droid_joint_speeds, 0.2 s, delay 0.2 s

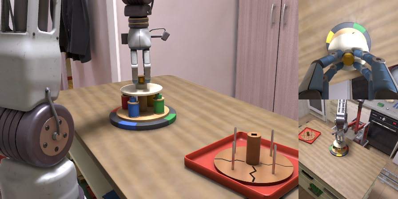R joints -35 6 114 0 59 147, 666 248 136, 1 1 -100, -39 -92 -1, 26, tips 19 -21 147, 18 21 146, -18 21 146, -18 -21 147. Torso joints 323. Base. Camera 251 -664 373, 42 86 -30, 89 -44 -4

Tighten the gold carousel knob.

[0.01, -0.02, 0.03, 0.01, -0.05, -2.06, 0.80, 0.000, 0.000, 0.000, 0.000, 0.000, 0.000, 0.000, 0.000, 0.000, 0.000, 0.000, 0.000, 0.000, 0.000, 0.000, 0.00]
